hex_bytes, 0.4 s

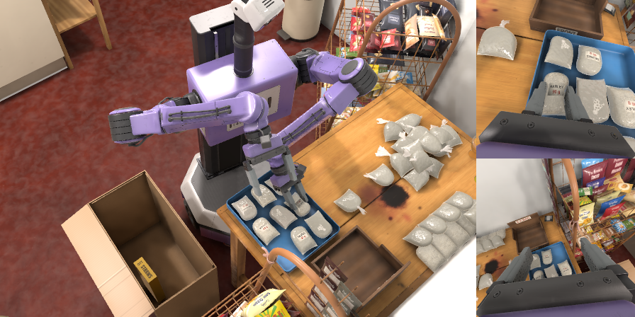R 107 1081 605, 33 67 -67, -90 0 -44, 94. L 210 1387 706, 43 72 -54, -78 0 -63, 38. Base. Camera 2178, 1 85 53, 100 -1 0

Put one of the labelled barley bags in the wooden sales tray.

80080080080080080000090F8006E58008008009DB800800800
